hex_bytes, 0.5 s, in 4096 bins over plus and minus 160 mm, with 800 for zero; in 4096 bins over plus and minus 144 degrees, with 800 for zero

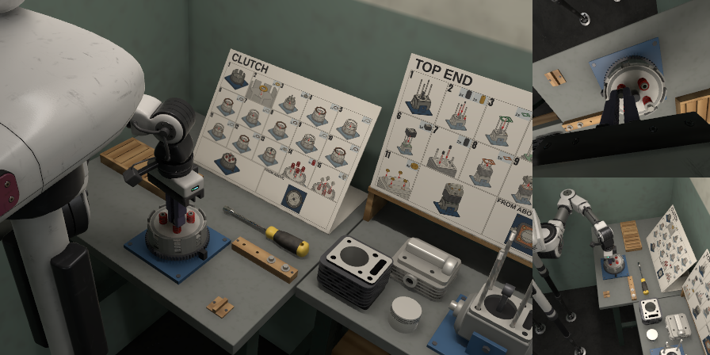R -131 740 853, 0 100 1, -73 -1 68, 9. Base. Camera 1643, 4 59 80, 100 -6 0

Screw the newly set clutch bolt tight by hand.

7FE7FF8048017FBA3FFFF800800800
